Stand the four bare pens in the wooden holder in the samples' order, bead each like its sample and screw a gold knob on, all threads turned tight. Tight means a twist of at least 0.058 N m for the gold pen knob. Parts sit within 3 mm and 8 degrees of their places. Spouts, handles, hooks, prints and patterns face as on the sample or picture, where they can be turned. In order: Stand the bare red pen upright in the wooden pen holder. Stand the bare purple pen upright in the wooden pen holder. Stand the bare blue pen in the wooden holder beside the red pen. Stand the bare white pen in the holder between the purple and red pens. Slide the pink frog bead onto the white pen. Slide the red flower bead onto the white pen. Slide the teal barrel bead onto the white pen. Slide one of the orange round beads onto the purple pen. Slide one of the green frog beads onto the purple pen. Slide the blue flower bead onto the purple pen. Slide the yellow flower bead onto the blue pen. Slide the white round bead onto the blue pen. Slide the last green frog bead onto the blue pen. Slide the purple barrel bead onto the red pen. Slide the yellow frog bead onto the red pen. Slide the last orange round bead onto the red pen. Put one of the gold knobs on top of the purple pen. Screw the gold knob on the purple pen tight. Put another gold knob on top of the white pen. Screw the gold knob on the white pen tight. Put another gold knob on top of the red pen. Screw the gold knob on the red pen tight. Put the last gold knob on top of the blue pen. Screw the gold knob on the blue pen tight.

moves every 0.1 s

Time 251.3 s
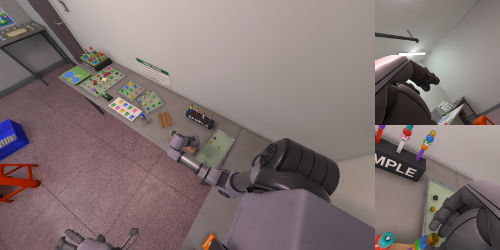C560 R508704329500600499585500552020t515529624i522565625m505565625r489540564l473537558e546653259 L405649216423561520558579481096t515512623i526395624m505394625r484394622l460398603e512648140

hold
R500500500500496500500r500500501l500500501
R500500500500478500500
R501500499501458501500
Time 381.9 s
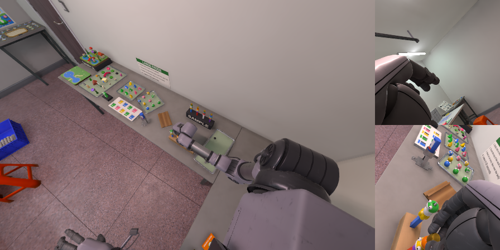C560 R483704345500600498443501582008t515536624i522559625m505558625r488543556l472540551e557653271 L405649216423561520558579481096t515512623i526395624m505394625r484394622l460398603e512648140

R498500500501557499500
R498499500501558499500
R498499500501558499500
R499500501501559498500
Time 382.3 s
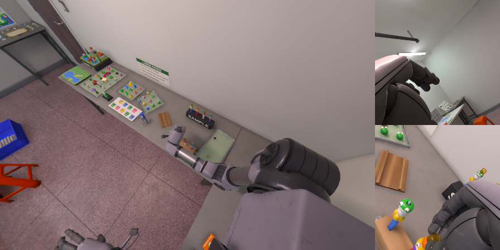C560 R483704345499600499521501598008t515536624i522559625m505558625r488543556l472540551e539652267 L405649216423561520558579481096t515512623i526395624m505394625r484394622l460398603e512648140

R499499501500558498500
R500499501500559499500
R500499501500558499500
R500499501500558498500
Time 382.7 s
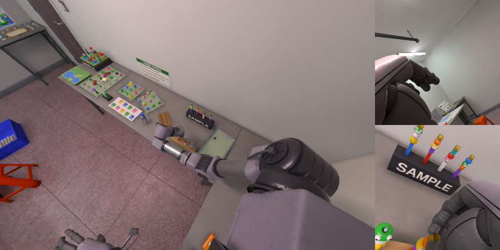C560 R483704346499600500586501551007t515536624i521559625m505558625r488543556l472540551e521645278 L405649216423561520558579481096t515512623i526395624m505394625r484394622l460398603e512648140

R500499500499558499500
R501499500499556499500
R501499500499548499500
R501498500499537499500t503510497i500495499m500494498
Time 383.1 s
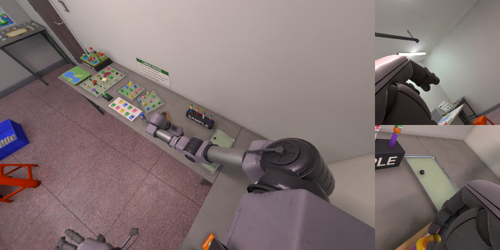C560 R483704346500600501597501477008t514536624i521559625m505559625r488543556l472540551e508632294 L405649216423561520558579481096t515512623i526395624m505394625r484394622l460398603e512648140

R501499499499521499500t501503499i500498499m500498499
Rt501500500i500501500m500500499
Rt501500500m500501500
Rt501500500i500501500m500501500
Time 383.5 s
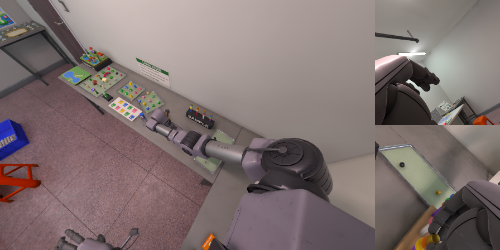C560 R483704346500600500591500459011t513534624i522560625m505559625r488543556l472540551e506628298 L405649216423561520558579481096t515512623i526395624m505394625r484394622l460398603e512648140

Ri500501500m500501500
Rt501498500i500503500m500503500
Rt501496500i500505500m500504500
hold
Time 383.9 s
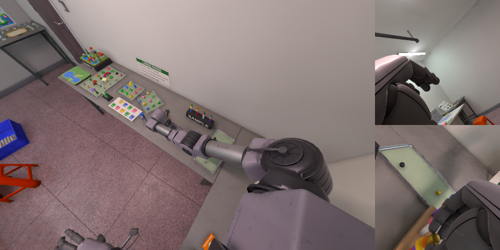C560 R483704346500600500591500459016t514532624i522563625m505562625r488543556l472540551e506628298 L405649216423561520558579481096t515512623i526395624m505394625r484394622l460398603e512648140

Ri500501500m500502500r500499504l500499503
Rm500501500r500499505l501498505
Rr500499505l501498506
Ri500501500r500499505l500499505
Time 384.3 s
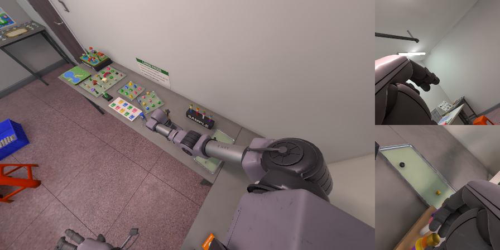C560 R483704346500600500591500459020t514530624i522564625m505564625r488541560l473538555e506627298 L405649216423561520558579481096t515512623i526395624m505394625r484394622l460398603e512648140

Ri500501500r500499505l500500504
Rt501499500r500499504l500500502
R500500500500497500500
R500500500500478501500
